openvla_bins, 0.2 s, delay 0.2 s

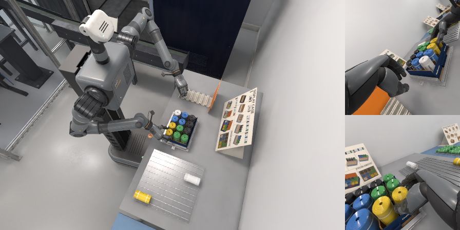R -27 121 1280, 70 9 71, 36 82 -45, 48, tips 17 14 124, 26 79 125, 6 79 124, -14 42 56. L 70 -153 1375, 20 75 63, -44 -51 74, 20, tips 17 -29 123, 25 -65 124, 6 -65 124, -13 -40 66. Base. Camera 1275, 2 -48 -88

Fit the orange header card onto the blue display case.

128 122 111 127 127 122 136 128 128 128 128 127 128 128 127 128 128 128 129 142 119 114 144 146 138 52 128 128 128 128 128 128 128 128 128 128 128 128 128 128 128
